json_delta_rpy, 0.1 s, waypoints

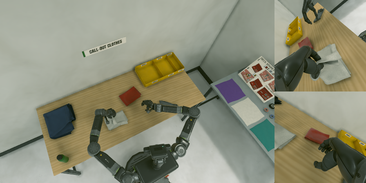R 536 -216 137, 9 24 -97, 99 7 11, 44, tips 15 17 124, 21 76 125, 4 76 126, -13 76 121, -27 78 109. L 581 116 148, -1 11 -99, -8 99 11, 2, tips 14 -41 123, 16 -58 125, 4 -58 124, -12 -53 122, -28 -55 109. Base. Camera 9 210 1736, 40 -25 -88, -46 -89 4

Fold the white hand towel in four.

{"right": {"position": {"x": -0.2, "y": 3.5, "z": 0.9}, "rotation": {"roll": -0.3, "pitch": 0.0, "yaw": 0.1}, "thumb": {"thumb_x": 0.1, "thumb_y": -0.2, "thumb_z": 0.0}, "index": {"index_x": 0.0, "index_y": -0.7, "index_z": 0.0}, "middle": {"middle_x": 0.0, "middle_y": -0.4, "middle_z": 0.0}, "ring": {"ring_x": 0.0, "ring_y": -0.4, "ring_z": 0.0}, "little": {"little_x": 0.0, "little_y": 0.2, "little_z": 0.0}}, "left": {"position": {"x": -0.2, "y": 3.4, "z": -0.4}, "rotation": {"roll": -0.2, "pitch": 0.0, "yaw": 0.1}, "grip": 0.00, "thumb": {"thumb_x": 6.0, "thumb_y": -32.6, "thumb_z": -18.4}, "index": {"index_x": 2.9, "index_y": 20.6, "index_z": -8.9}, "middle": {"middle_x": 0.5, "middle_y": 9.9, "middle_z": -4.6}, "ring": {"ring_x": 0.0, "ring_y": 0.2, "ring_z": 0.0}}, "base": {"forward": -0.4, "left": -0.6, "turn_left": 0.0}}
